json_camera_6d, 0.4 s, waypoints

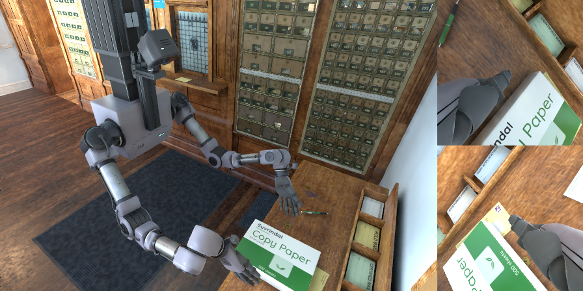R 113 364 833, 66 -6 75, 18 98 -8, 27, tips 56 104 74, 30 140 101, 5 153 102, -20 145 98, -44 120 88. L 276 265 1027, -40 76 -52, -61 -64 -47, 29, tips 55 -104 75, 30 -141 100, 5 -154 102, -20 -142 102, -44 -120 89. Base. Camera 849, 1 -83 -55
{"right": {"position": [0.113, 0.364, 0.833], "rotation": [0.728, -0.192, -0.658, 0.184, 0.979, -0.083], "gripper": 0.027, "thumb": [0.056, 0.104, 0.074], "index": [0.030, 0.140, 0.101], "middle": [0.005, 0.153, 0.102], "ring": [-0.020, 0.145, 0.098], "little": [-0.044, 0.120, 0.088]}, "left": {"position": [0.276, 0.265, 1.027], "rotation": [0.683, -0.132, -0.718, -0.614, -0.636, -0.467], "gripper": 0.029, "thumb": [0.055, -0.104, 0.075], "index": [0.030, -0.141, 0.100], "middle": [0.005, -0.154, 0.102], "ring": [-0.020, -0.142, 0.102], "little": [-0.044, -0.120, 0.089]}, "base": [0.000, 0.000, 0.000]}

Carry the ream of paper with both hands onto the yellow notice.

{"right": {"position": [0.143, 0.382, 0.848], "rotation": [0.694, -0.096, -0.713, 0.145, 0.989, 0.009], "gripper": 0.028, "thumb": [0.055, 0.104, 0.074], "index": [0.030, 0.142, 0.098], "middle": [0.005, 0.153, 0.102], "ring": [-0.020, 0.144, 0.097], "little": [-0.044, 0.122, 0.086]}, "left": {"position": [0.284, 0.269, 1.022], "rotation": [0.766, -0.159, -0.623, -0.550, -0.664, -0.507], "gripper": 0.028, "thumb": [0.055, -0.104, 0.075], "index": [0.030, -0.142, 0.098], "middle": [0.005, -0.153, 0.102], "ring": [-0.020, -0.145, 0.097], "little": [-0.044, -0.122, 0.085]}, "base": [0.000, 0.000, 0.000]}
